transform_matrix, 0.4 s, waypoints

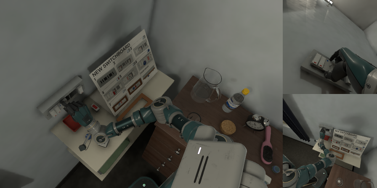R 619 78 200, 96 27 2, -2 -1 100, 24, tips 14 20 124, 14 73 125, 7 45 62, -10 43 56, -22 42 51. Base. Camera 152 142 1011, 31 -40 -86, -66 -74 11
matrix: -0.267 -0.020 0.963 0.619 0.964 -0.011 0.267 0.078 0.006 1.000 0.022 0.200; gripper: 0.024; thumb: 0.014 0.020 0.124; index: 0.014 0.073 0.125; middle: 0.007 0.045 0.062; ring: -0.010 0.043 0.056; little: -0.022 0.042 0.051
base: 0.000 0.000 0.000

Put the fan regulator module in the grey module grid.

matrix: -0.263 -0.020 0.965 0.618 0.965 -0.011 0.263 0.077 0.005 1.000 0.022 0.199; gripper: 0.009; thumb: 0.016 0.043 0.119; index: 0.018 0.050 0.119; ring: -0.011 0.043 0.056; little: -0.021 0.041 0.051
base: 0.001 0.000 0.001
